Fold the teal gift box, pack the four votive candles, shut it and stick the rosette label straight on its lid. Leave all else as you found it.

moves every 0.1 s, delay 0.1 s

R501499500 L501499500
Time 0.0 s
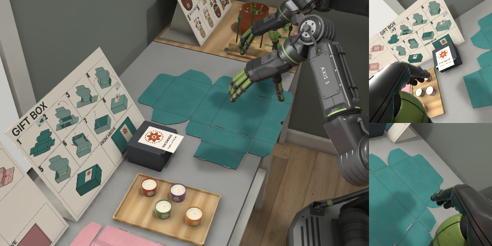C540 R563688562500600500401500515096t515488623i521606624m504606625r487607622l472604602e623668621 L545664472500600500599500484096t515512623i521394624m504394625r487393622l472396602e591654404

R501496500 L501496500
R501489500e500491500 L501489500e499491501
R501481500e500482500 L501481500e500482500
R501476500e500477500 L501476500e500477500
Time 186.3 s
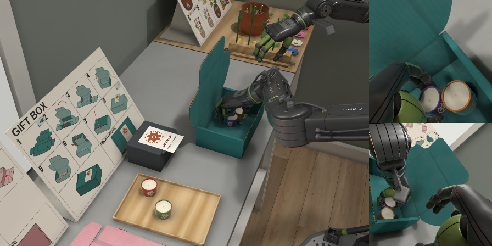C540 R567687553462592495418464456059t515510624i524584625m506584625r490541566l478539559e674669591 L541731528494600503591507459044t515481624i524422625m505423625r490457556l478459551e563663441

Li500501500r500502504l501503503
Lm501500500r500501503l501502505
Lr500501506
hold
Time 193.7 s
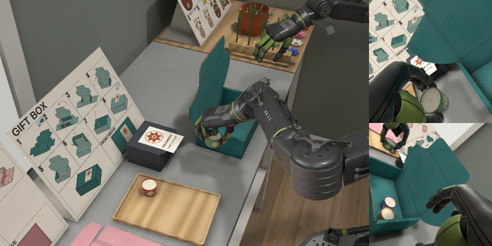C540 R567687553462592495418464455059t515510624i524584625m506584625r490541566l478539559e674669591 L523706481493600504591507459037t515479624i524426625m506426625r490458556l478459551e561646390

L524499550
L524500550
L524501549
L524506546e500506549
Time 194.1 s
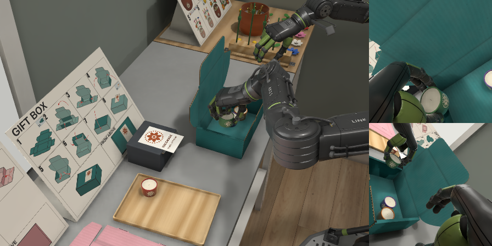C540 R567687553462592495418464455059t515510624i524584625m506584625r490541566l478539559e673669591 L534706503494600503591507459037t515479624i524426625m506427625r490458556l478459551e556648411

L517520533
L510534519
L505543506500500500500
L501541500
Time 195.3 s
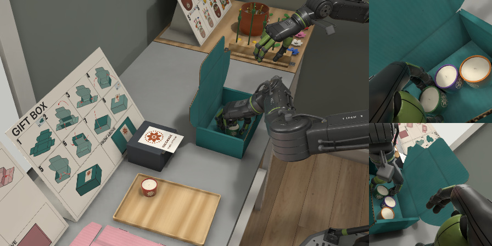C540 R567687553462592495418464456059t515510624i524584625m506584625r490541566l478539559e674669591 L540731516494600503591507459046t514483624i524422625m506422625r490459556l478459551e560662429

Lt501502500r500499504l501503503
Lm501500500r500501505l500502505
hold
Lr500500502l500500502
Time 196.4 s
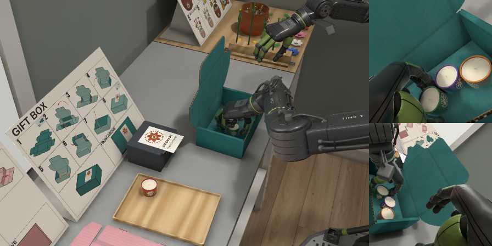C540 R567687553462592495418464456059t515510624i524584625m506584625r490541566l478539559e674669591 L540731516494600503591507459048t515485624i524422625m507422625r490460565l479461559e560662429

hold
hold
L500477499t500501500i499499500m500499500
L500455498t500502500i499498500m500498500
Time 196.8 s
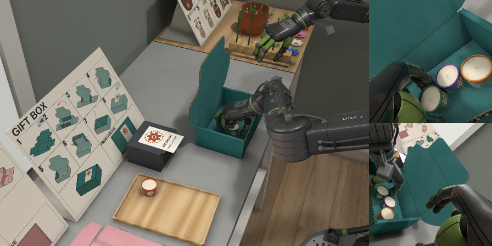C540 R567687553462592495418464456059t515510624i524584625m506584625r490541566l478539559e674669591 L540730516494600503591507459048t515485624i524422625m507422625r490459566l478461560e560662429

L497449491i500498500e492472489
L493455482t500502500i500498500m500498500e493474483
L486471468e495481468
L480488455t500502500i500498500m500498500e499490457
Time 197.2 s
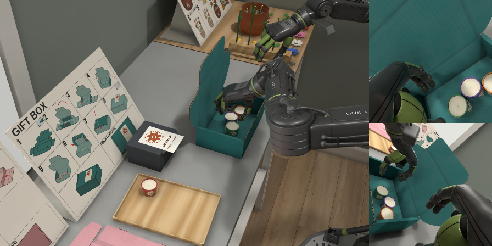C540 R567686553462592495418464456059t515510624i524584625m506584625r490541566l478539559e674669591 L538711512493600503591508459052t515487624i524420625m507420625r490459566l478461560e557652423

L478496449i500499500e503494451
L477497448t500502500i500498500m500498500e506494453
L477499448i500499500e509494453
L476499450i500499500e511493457
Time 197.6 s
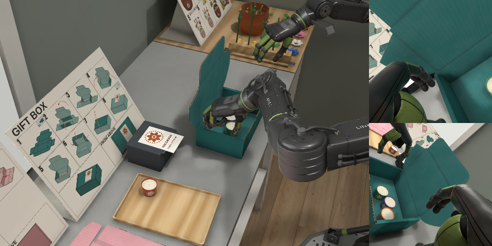C540 R567687553462592495418464455059t515510624i524584625m506584625r490541566l478539559e674669591 L528708492494600503591507459056t515489624i524418625m507418625r490459566l478461560e557648403

L471499453i500499500
L465500458t500501500m500499500
L458502466i500499500
L452503473t500502500i500499500m500498500
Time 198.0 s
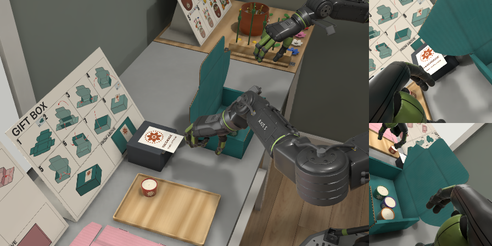C540 R567686553462592495418464456059t515510624i524584625m506584625r490541566l478539559e674669591 L515709472494600503591507459058t515489624i524417625m507417625r490459566l478461560e562646386

L450502478i500499500
L450502480i500499500e494499513
L450503480i500499500e493499517
L452505481
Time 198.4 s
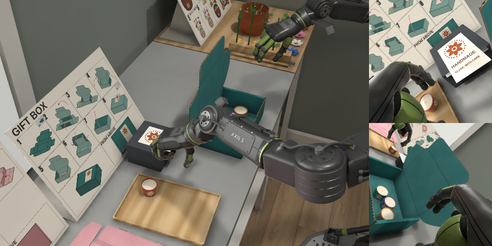C540 R567687553462592495418464456059t515510624i524584625m506584625r490541566l478539559e674669591 L490711460495600503591506459061t515491624i524416625m507415625r490459566l478461560e562646388

L464518484
L477528488
L490521494
L498507498
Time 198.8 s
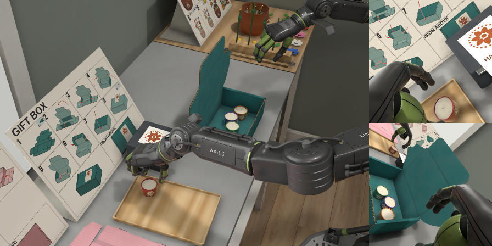C540 R567687553462592495418464455059t515510624i524584625m506584625r490541566l478539559e674669591 L476720454495600503591506459061t515491624i524415625m507415625r490459566l478461560e559650396

hold
L503499500500500501500
hold
hold
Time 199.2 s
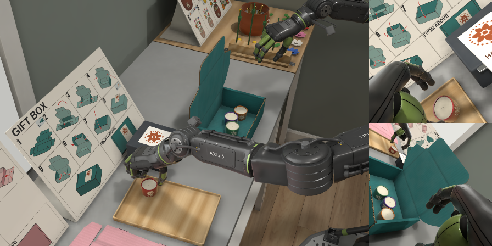C540 R567686553462592495418464455059t515510624i524584625m506584625r490541566l478539559e674669591 L476720454494600503591507459061t515491624i524415625m507415625r490459566l478461560e559651397

hold
L501499500
L501504500t500496500i500502500m500501500
L502512500t501492500i500504500m500503500r500500498l501499498
L503518500t500497500i500502500m500501500r500500501l501500500
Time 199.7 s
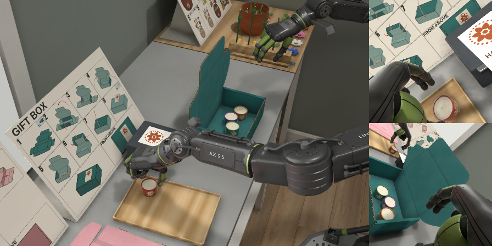C540 R567687553462592495418464455059t515510624i524584625m506584625r490541566l478539559e674669591 L476721454494600503591507459060t515491624i524415625m507415625r490459566l478461560e559652397

L503520500t500492500i500504500m500505500r500500499l500500499
L503515500t500491500i500510500m500510500r500500501l500500501
L502507500t500491500i500512500m500512500
Lt500497500i500505500m500506500
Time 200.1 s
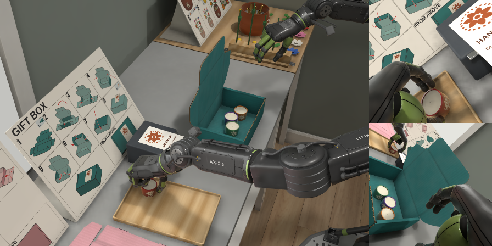C540 R567687553462592495418464455059t515510624i524584625m506584625r490541566l478539559e674669591 L476730454494600503591507459045t515482624i524422625m507421625r490460565l479461559e560656399

Lt500496499m500501499
Lt501484496i499506498m499505498r500500498l500500498
Lt502473492i499512497m499511496r500500497
L501499500t502472492i498514497m499513496l501500497
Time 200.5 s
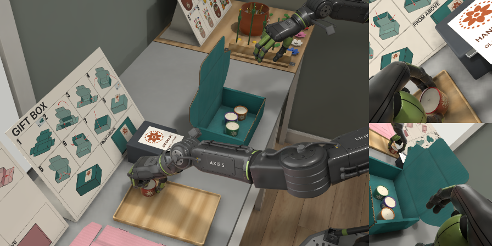C540 R567687553462592495418464455059t515510624i524584625m506584625r490541566l478539559e674669591 L476730454494600503591507459038t515478624i524426625m506425625r490459565l479461558e560656399

Lt502472492i498516497m500514496r500500497
Lr500500497l501499498
Ll500500498
Lt503473492i499514497r500500497l500500498
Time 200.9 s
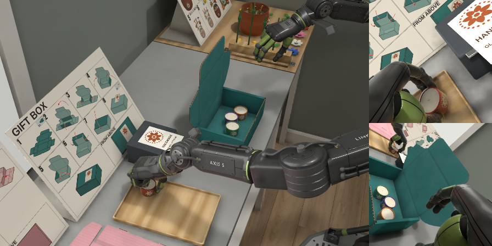C540 R567687553462592495418464455059t515510624i524584625m506584625r490541566l478539559e674669591 L476730454494600503591507459037t515478624i524426625m506426625r490460561l479460556e560657400

L502499501t503474493m500512497l500500498
Lt502475493i498513497r499499497l500499498
Lt502476493l500499498
L502499500t502477494i498512498m500511497
Lr500499499l500499499
L501496499t503478494r500499499l500499499
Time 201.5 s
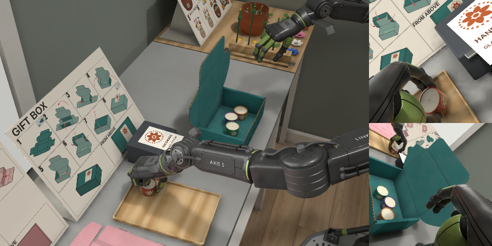C540 R567687553462592495418464455059t515510624i524584625m506584625r490541566l478539559e674669591 L476730455494600503591507459037t515478624i524426625m506426625r490459557l479459552e560656400

L501480499r500499499e498487496
L504463501r500499499
L516458506
L530464510
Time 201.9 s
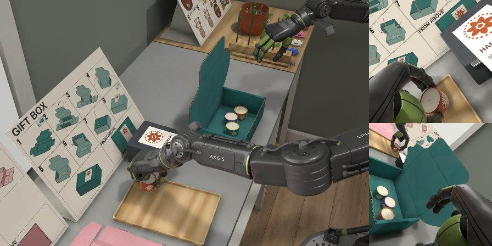C540 R567687553462592495418464455059t515510624i524584625m506584625r490541566l478539559e674669591 L477722455493600503591507459037t516478624i524426626m507426625r490458556l478458551e559651397

L542475515t501479494i499511497m500510497
L549484519500500499500
L552489520
L551489521t502477494i499512498
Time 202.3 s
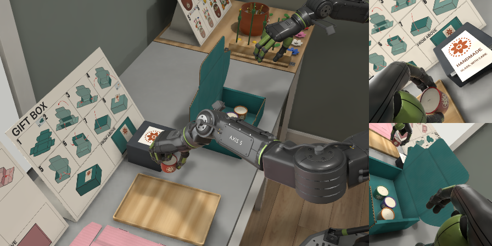C540 R567686553462592495418464455059t515510624i524584625m506584625r490541566l478539559e674669591 L493711461493600503591508459037t515478624i524426625m507426625r490457556l478458551e562645387

L549490526t502476494m499511497e499498502
L545492532e494498513
L539495540e489501527
L532498546e487503535
